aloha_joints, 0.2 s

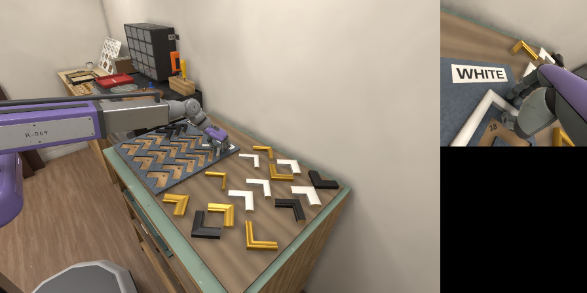R joints 2 82 186 -28 -54 48, 804 -92 38, -1 -2 -100, 77 -64 1, 22, tips 15 30 121, 23 68 123, 6 66 122, -8 31 79, -18 32 71. Torso joints 693. Base. Camera 327 -710 590, 51 65 -57, 79 -61 1
[0.043, 1.429, 0.186, -0.490, -0.951, 0.839, 0.24, 0.015, 0.030, 0.121, 0.023, 0.068, 0.123, 0.006, 0.066, 0.122, -0.008, 0.031, 0.079, -0.018, 0.032, 0.071, 0.693, 0.000, 0.000, 0.000]

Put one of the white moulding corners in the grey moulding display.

[0.044, 1.433, 0.186, -0.490, -0.954, 0.837, 0.33, 0.014, 0.023, 0.121, 0.024, 0.070, 0.123, 0.006, 0.069, 0.122, -0.008, 0.031, 0.078, -0.018, 0.032, 0.071, 0.693, 0.000, 0.000, 0.000]
